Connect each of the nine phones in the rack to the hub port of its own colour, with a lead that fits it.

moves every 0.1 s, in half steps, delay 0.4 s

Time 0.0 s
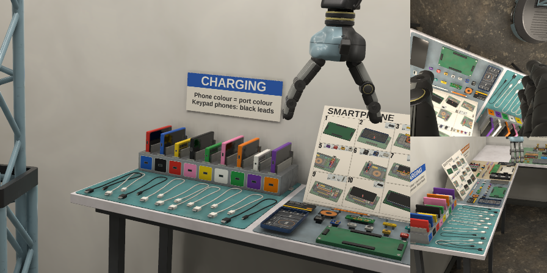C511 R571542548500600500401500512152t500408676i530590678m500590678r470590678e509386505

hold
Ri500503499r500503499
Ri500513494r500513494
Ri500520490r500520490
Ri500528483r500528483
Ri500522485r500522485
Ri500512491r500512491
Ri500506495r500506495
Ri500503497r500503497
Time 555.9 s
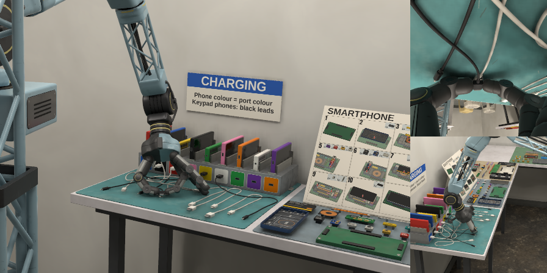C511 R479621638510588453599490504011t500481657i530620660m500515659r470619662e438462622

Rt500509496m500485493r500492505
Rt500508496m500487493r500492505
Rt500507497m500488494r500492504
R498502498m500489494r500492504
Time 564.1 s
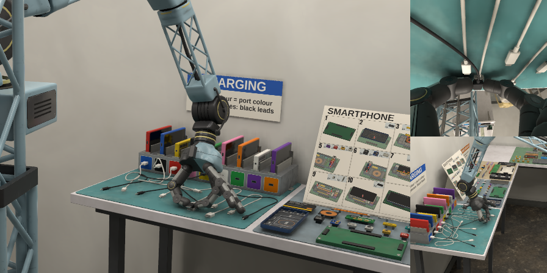C511 R500620612487587453590490457014t500479657i530626656m500517660r470626655e462461609

R500500498500494500500m500500499
R500500498500492500500
R500500500500494500500m500499499
R500500500500496500500
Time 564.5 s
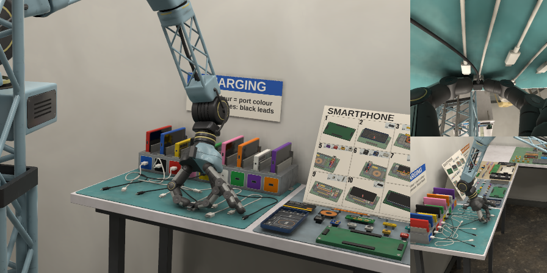C511 R500621612487587452590490458014t500479657i530626656m500517661r470626655e462462609

hold
Rm500499500
Rt500500499
Rt500501500i500498502m500498499r500499502
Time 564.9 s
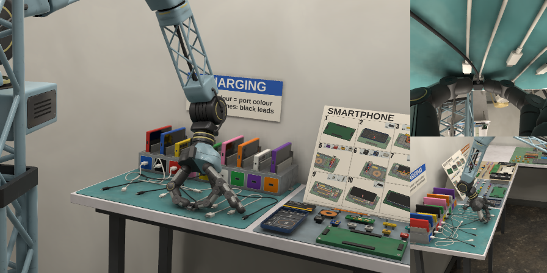C511 R500621612489587452592490462015t500479657i530626656m500517660r470626655e461461610

Rt500504499i500494505m500494497r500497503
Rt500506498i500493506m500490495r500494506
Rt500507497i500493506m500490495r500493506
Ri500492506r500493506
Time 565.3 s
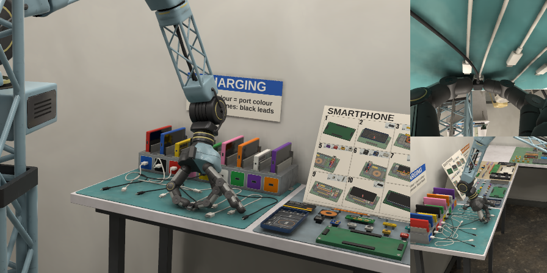C511 R500621612489587452592490462014t500479657i530626656m500517660r470626655e461461610

Ri500492506m500490495r500492506
Rt500507497i500492506m500488494r500492506
Rt500508497i500492506m500487494r500492506
Rt500509496m500486493r500492505
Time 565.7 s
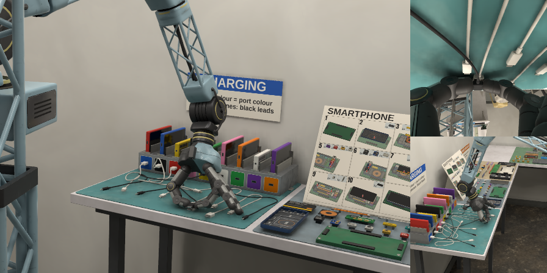C511 R500621612490587452592490462011t500481657i530619661m500515659r470619662e461461610

Rt500510496i500492506m500485492r500492505
Rt500510495m500484491r500493504
R498498500t500508496m500486493r500492504
R498496500t500507497i500492506m500488494
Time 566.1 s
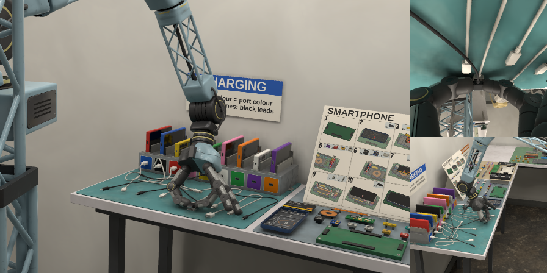C511 R500620612490587452592489462010t500481657i530617663m500515659r470610669e461461610

R498492500i500492505m500489495r500494503
R498490498i500492505r500494502
R500490500i500492505r500495502
R500490500t500505498i500492505m500490495
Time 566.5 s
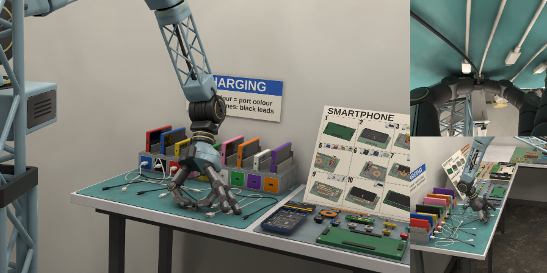C511 R500620612490587452592489462010t500482657i530615665m500515659r470601673e460461610

R500492500t500503499i500492505m500494497
R500494498t500502499m500495498r500501500
Ri500498501r500503499
Rt500503499
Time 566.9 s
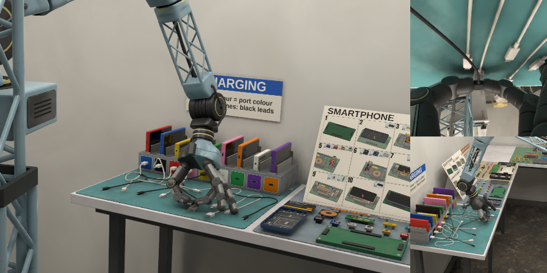C511 R500618612490587452592490462011t500482657i530606671m500515660r470594676e460459609

hold
hold
R500496500t500506497m500491495r500503498
R500490500t500509495m500486492
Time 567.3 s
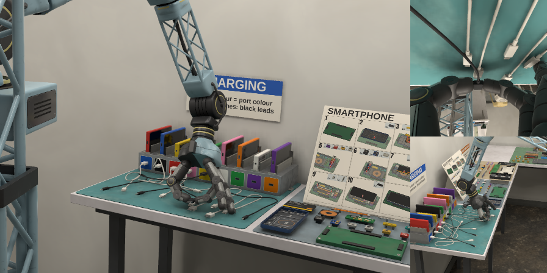C511 R500617612490587452592490462012t500481657i530601674m500516660r470597676e460458609

R500484500t500510495i500499500m500485491r500500499
R500480500i500498501m500485492r500498501
R500478500i500497501r500497502
R500478500i500496501r500497502
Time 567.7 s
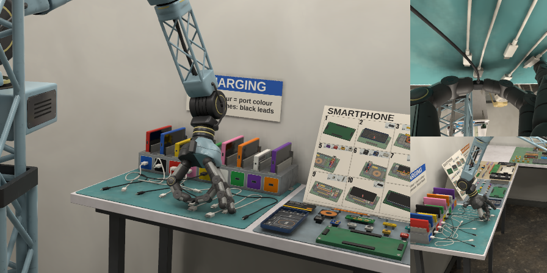C511 R500616612489587452592490462011t500481657i530601674m500515660r470599674e460458609

R500482500i500497501
R500488500i500497501
R500494502
hold
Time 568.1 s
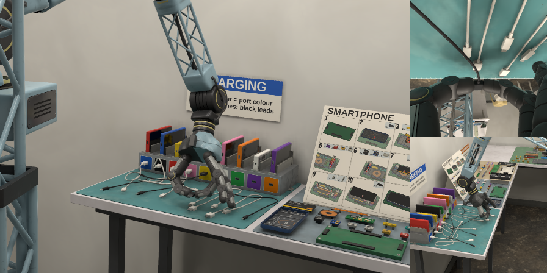C511 R500612612489587452592490462010t500482657i530597675m500515659r470596675e459454608

hold
hold
Ri500514493r500515492
Ri500519489r500519489
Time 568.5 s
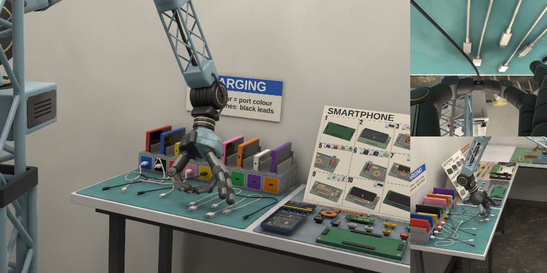C511 R500610612489587452592490462010t500482657i530595676m500515659r470595676e458453607

Ri500519489r500519488
Ri500518487r500518487
Ri500513490r500513489
Ri500510492r500509492
hold
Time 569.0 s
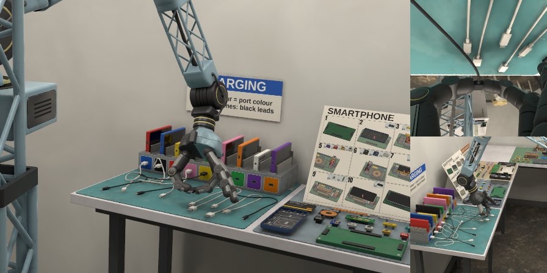C511 R500610612489587452592490462010t500482657i530611667m500515659r470612667e458453607

hold
hold
R503488505
R506478511502498502500
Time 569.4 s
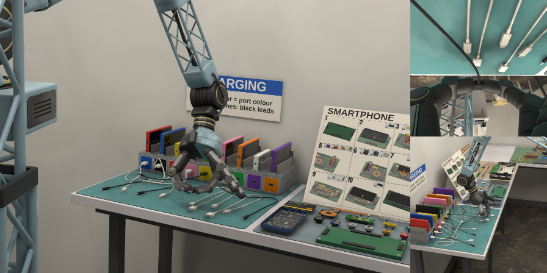C511 R500610612489587452592490462010t500482657i530626656m500515659r470625656e458453607

R510476516508484507500e514480479
R512482518515468513500
R517486521521452520500
R518486525525442523500
R518488527527438521500
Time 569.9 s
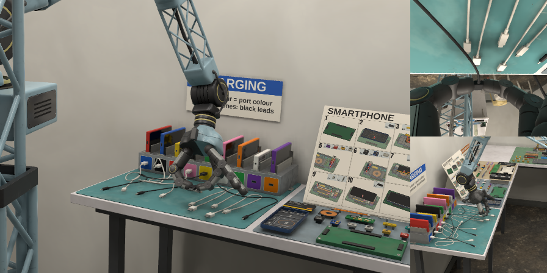C511 R501607614490588453593491464010t500482657i530626656m500515659r470626655e459450605

R518490527526436519500
R516494527526434517500
R518496529527432513500
R520496526527432511500e543488444
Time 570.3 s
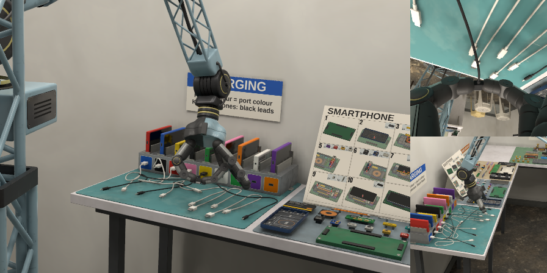C511 R505604619492593464600509501010t500482657i530626656m500515659r470626655e466444596

R518498527524432509500e547494443
R518500527524432505500
R518502529525432503500
R518504527524432499500
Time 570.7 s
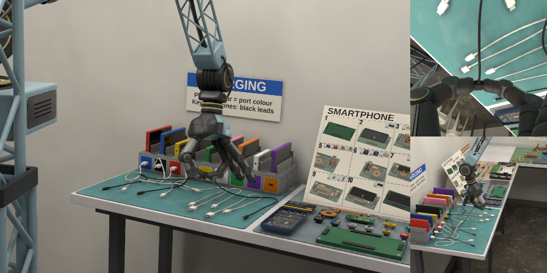C511 R509603626496598479584514552010t500482657i530626656m500515659r470626655e475441585

R520504526522430497500
R518506529521430493500
R518508529523432491500
R518508529522432487500e540520455
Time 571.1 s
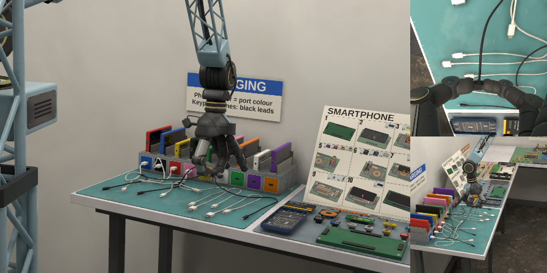C511 R513603632500600495546504589010t500482657i530626656m500515659r470626655e483441574

R520508528519432486500e538522459
R518512529519432484500e534524466
R519512531518434480500e529526473
R519516531517434476500
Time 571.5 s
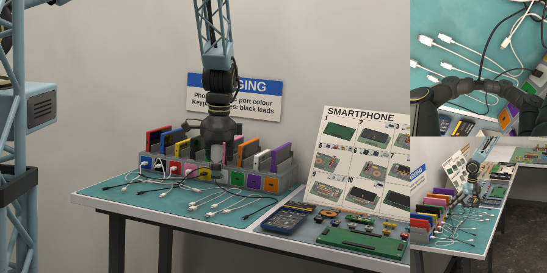C511 R517605639503599512495489599010t500482657i530626656m500515659r470626655e491444565

R521516532517436474500
R520518535517438472500
R522520536517440472500
R522520538515450474500
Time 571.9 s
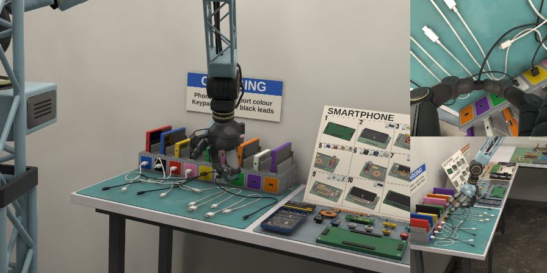C511 R521607646507596527445481581010t500482657i530626656m500515659r470626655e498450559

R524522538512462477500
R520518539505480487500
R517514531
R514508516
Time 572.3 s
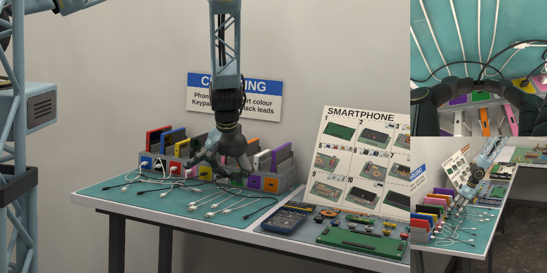C511 R526611654509590542411488545010t500482657i530626656m500515659r470626655e502457559

hold
R500498502502500500500
hold
hold
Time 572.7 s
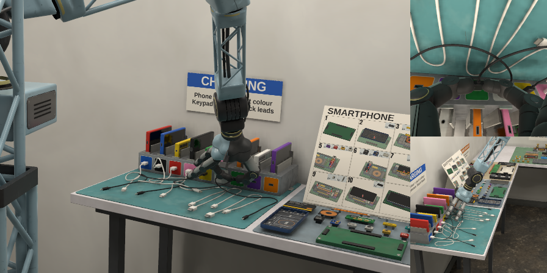C511 R530615661511588546406494533010t500482657i530626656m500515659r470626655e504464561

hold
R498500502
R499504504
R497506507
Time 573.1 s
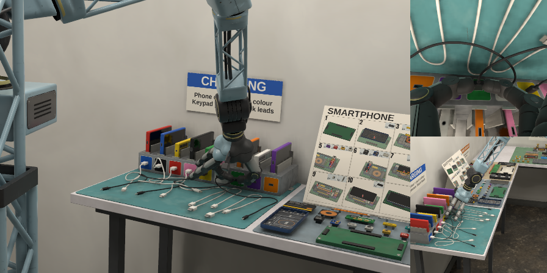C511 R531615661511588547406494533010t500482657i530626656m500515659r470626655e504464561

R497504507498498498500
R499504504
R499504504
hold
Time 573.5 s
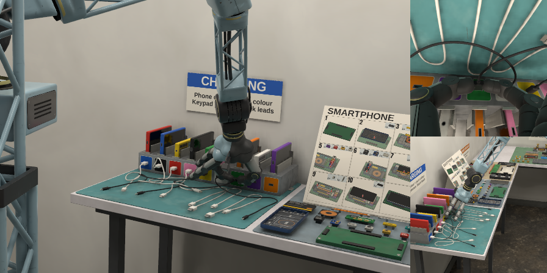C511 R530616662511588547406494533010t500482657i530626656m500515659r470626655e504464562

hold
R500500500
hold
hold
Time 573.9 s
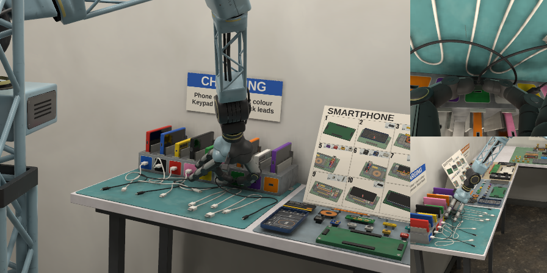C511 R530617663511588546405495532010t500482657i530626656m500515659r470626655e504465563

hold
hold
R500500502500500502500
hold
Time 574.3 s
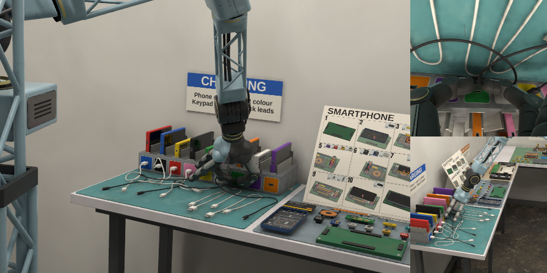C511 R530617663511588546405495532010t500482657i530626656m500515659r470626655e504465563

R502500500
R500498502
R501498504
hold
R502500502
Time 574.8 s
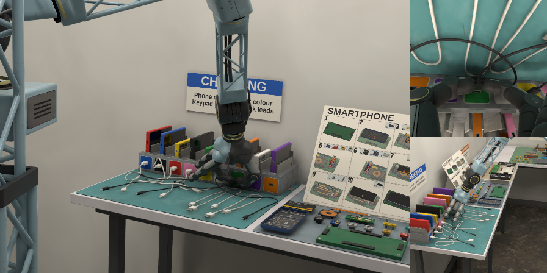C511 R530617663510588546405494532010t500482657i530626656m500515659r470626655e505467561

R503500504
R503500505
R503500505
R503500505
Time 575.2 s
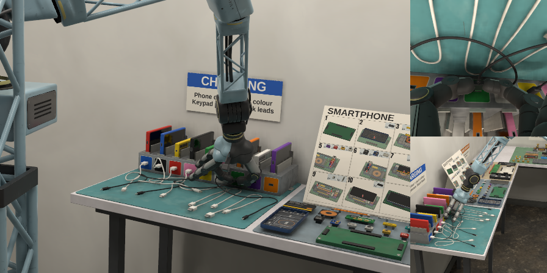C511 R530617664510588546405494532010t500482657i530626656m500515659r470626655e505467561

R504500507
hold
hold
hold
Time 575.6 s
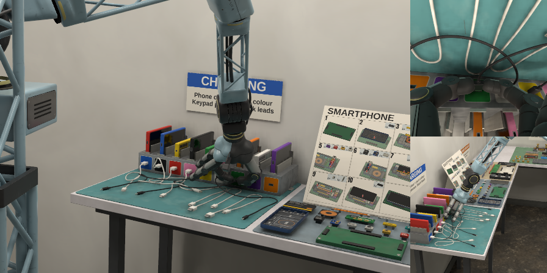C511 R531617664510588546405494532010t500482657i530626656m500515659r470626655e506468561

hold
R504502507
hold
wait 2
R504502507
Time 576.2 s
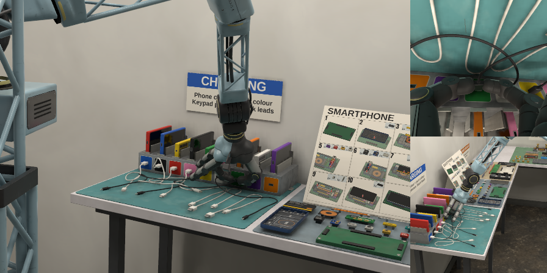C511 R531617664510588546405494532010t500482657i530626656m500515659r470626655e506468561

hold
hold
hold
hold
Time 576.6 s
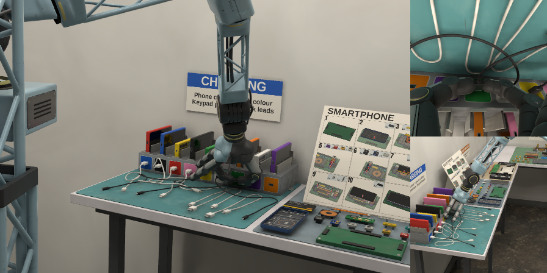C511 R531617664510588546405494532010t500482656i530626656m500515659r470626655e506468560

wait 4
R502500508
R500500508
hold
R500502508
hold
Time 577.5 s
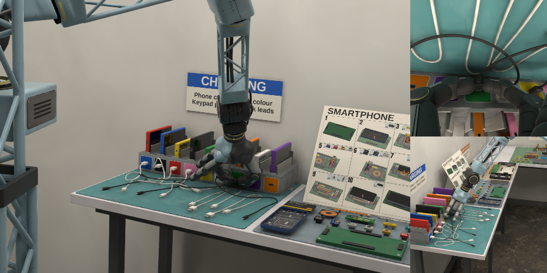C511 R531617664510588546405494532010t500482656i530626656m500515659r470626655e506468561

hold
R500500508
hold
hold
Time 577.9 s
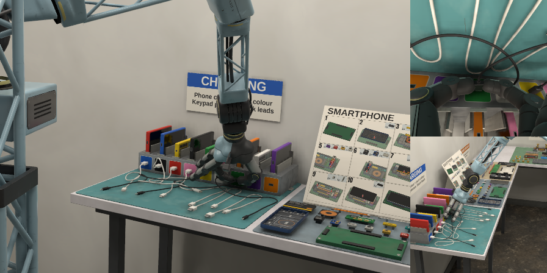C511 R531617665510588546405494532010t500482656i530626656m500515659r470626655e506468561

hold
R498502509
R498502511
hold
R498500511
hold
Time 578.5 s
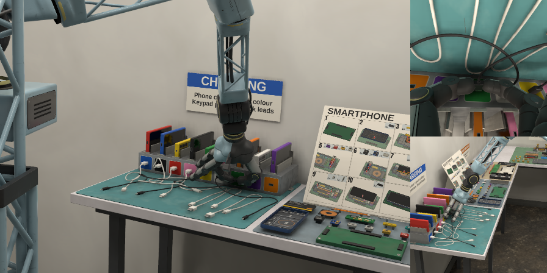C511 R531617665510588546405494532010t500482656i530626656m500515659r470626655e505468561

R497502513
hold
hold
Rr500497503
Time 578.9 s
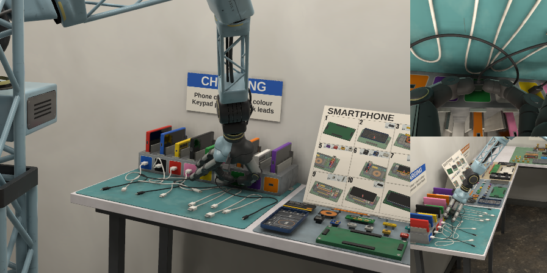C511 R531617665510588546405494532010t500482656i530626656m500515659r470626655e506468561

Rr500494506
hold
Rr500494506
Rr500496503
hold
R499500513500502500500
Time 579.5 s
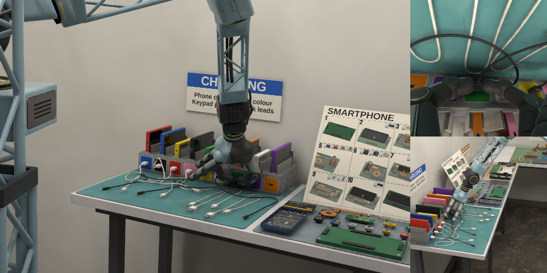C511 R531617665510588546405494532010t500482656i530626656m500515659r470625657e506468561

Rr500507494
R501500514r500507494
hold
R501500514r500506494
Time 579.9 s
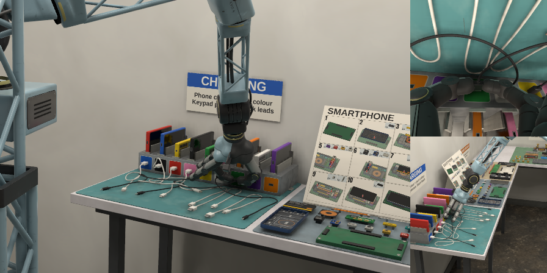C511 R530617665510588547405494531010t500482656i530626656m500515659r470622660e506469560

Rr500502497
Rr500501499
hold
R501502514
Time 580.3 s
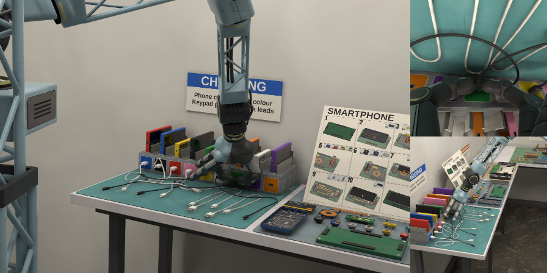C511 R531617665510588547405494532010t500482656i530626655m500515659r470628654e506468560

hold
hold
R501502512t500495502i500498501m500506501r500495505
R500502510
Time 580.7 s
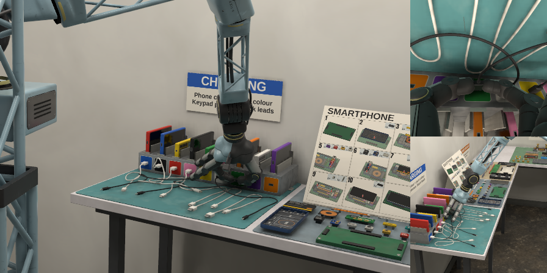C511 R531617665510588547405494532010t500482656i530626655m500515659r470630652e506468561

R500502508t500494503i500499501m500507502r500495505
R499502506m500507502
R499502504t500496502m500507503r500495504
Rr500495504
R496504499m500506503
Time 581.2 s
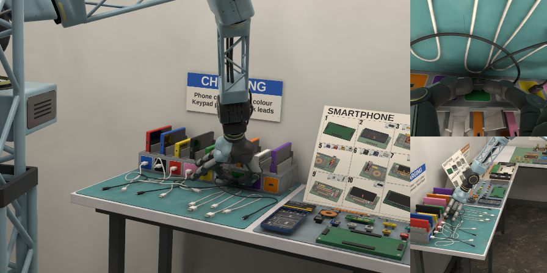C511 R531617665510588547405494531015t500479657i530625656m500517659r470628654e506469560

R492504493r500496504
R490504490504502501500t500500499r500496504
R489502486511500502500t500502499m500501500r500500501
R490502484517500505500r500501499
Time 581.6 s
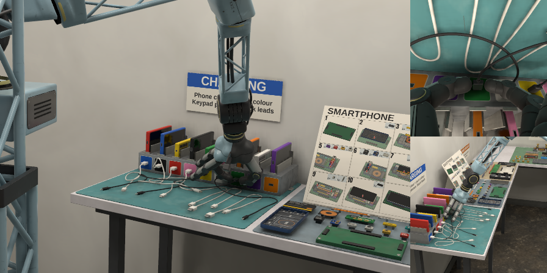C511 R531616665510588547405494531022t500476659i530625657m500521660r470625656e506468560

R491502488519500504500t500502499m500499499r500502498e481482525
R492504489517500505500m500497499r500502498e485488524
R495502495513500503500t500501500m500496499r500504496
hold
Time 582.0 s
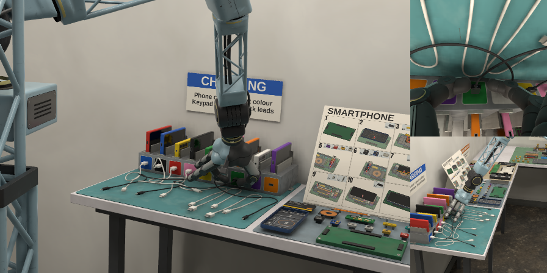C511 R529617662508584553406490531024t500477658i530625657m500524662r470623658e504464562

R500500498502500500500
hold
Rr500503497
Rm500498500
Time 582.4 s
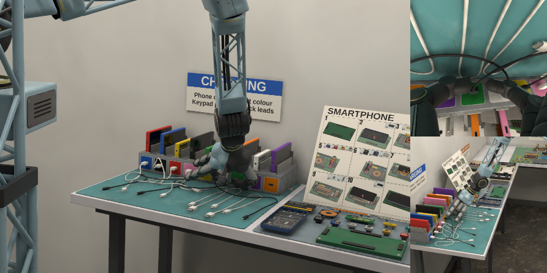C511 R527617661506579561406484530020t500478658i530625657m500521661r470622659e502463565

R502498500t500504500m500494500r500503497
R502498500t500505500
R504498499502500500500m500494500
R502498500t500504500m500494500
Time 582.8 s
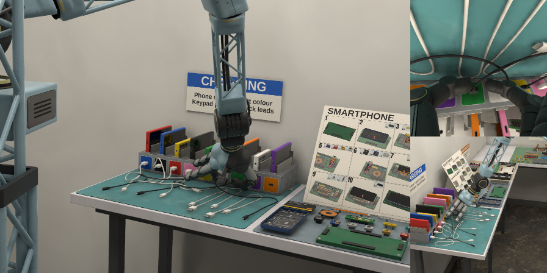C511 R527617661506579561406484530018t500478658i530625657m500520660r470621660e501463566

R500498500t500504500m500494500
Rt500504500m500494500
Rt500504499m500494499
Rt500502499m500494499
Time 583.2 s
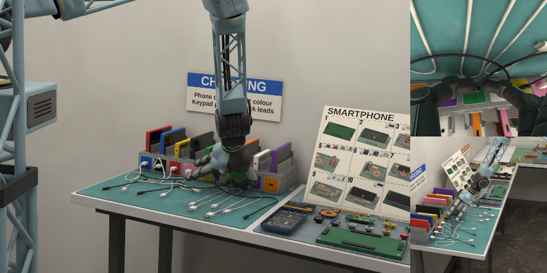C511 R528617661507578562406484530007t500483658i530625657m500513661r470621660e502463565

Rm500497498
Rt500505497i500497502m500492495r500501499
Rt500508495i500493506m500488492r500497503
Rt500509495i500493506m500487492r500493505
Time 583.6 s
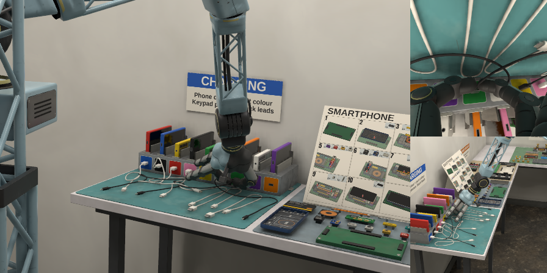C511 R528617661507578562406484530000t500485659i530625657m500508661r470621660e502463565

Ri500492506m500487492r500492506
R496500503i500492506r500492506
R497500507t500508496i500492506m500487492r500492505
R498500511t500509495i500492505m500486491r500493504
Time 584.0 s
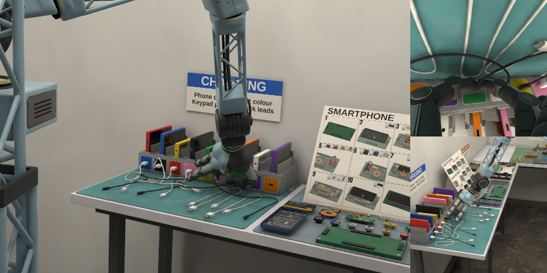C511 R528617661507578562406484530000t500486657i530619662m500506660r470617664e502463565

R499500513t500510495i500492505m500485490r500496502
R501500516i500493504m500484490r500494503
R504498520i500492504r500493504
R505498522
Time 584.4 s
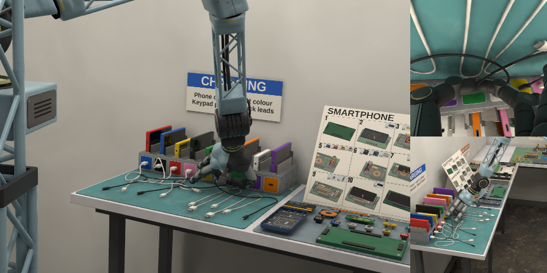C511 R528617661507578562406484530000t500486657i530611668m500506659r470608670e501463566

R503498524i500494503r500495502
R501498526i500494503r500497501
Rr500497501
Rm500485492r500497501
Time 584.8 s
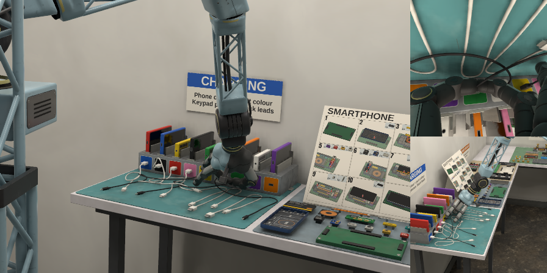C511 R529617662507578562406484531000t500487656i530600674m500505658r470600674e502464565

hold
hold
R500496518t500507497i500503499m500487493r500503499
R497496515t500501500i500514492m500498498r500513493
